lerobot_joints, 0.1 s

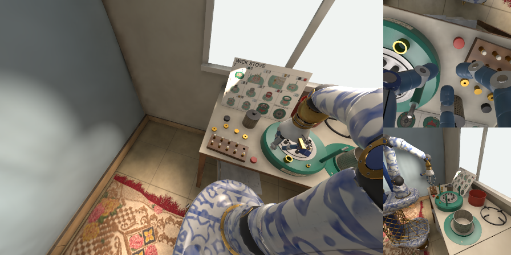R joints 36 1 23 123 -1 57 -85, 372 -75 1007, 1 -2 -100, 29 96 -1, 26, tips 0 -21 146, 18 10 147, -18 11 147. Torso joints 499. Base. Camera -5 173 1519, 55 18 -81, 32 -95 0
{"j1.pos": 35.6, "j2.pos": 0.5, "j3.pos": 23.4, "j4.pos": 122.9, "j5.pos": -1.4, "j6.pos": 56.6, "j7.pos": -84.8, "grip.pos": 18, "thumb_x.pos": 0.0, "thumb_y.pos": -20.9, "thumb_z.pos": 146.4, "index_x.pos": 18.3, "index_y.pos": 10.3, "index_z.pos": 146.8, "middle_x.pos": -17.9, "middle_y.pos": 10.5, "middle_z.pos": 146.7, "t1.pos": 499.2, "forward.pos": 0.0, "left.pos": 0.0, "turn_left.pos": 0.0}

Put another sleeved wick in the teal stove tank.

{"j1.pos": 31.3, "j2.pos": 1.3, "j3.pos": 27.3, "j4.pos": 124.6, "j5.pos": -1.5, "j6.pos": 55.0, "j7.pos": -74.1, "grip.pos": 19, "thumb_x.pos": 0.0, "thumb_y.pos": -21.7, "thumb_z.pos": 146.4, "index_x.pos": 18.4, "index_y.pos": 10.1, "index_z.pos": 146.8, "middle_x.pos": -18.0, "middle_y.pos": 10.7, "middle_z.pos": 146.6, "t1.pos": 499.2, "forward.pos": 0.0, "left.pos": 0.3, "turn_left.pos": 0.0}
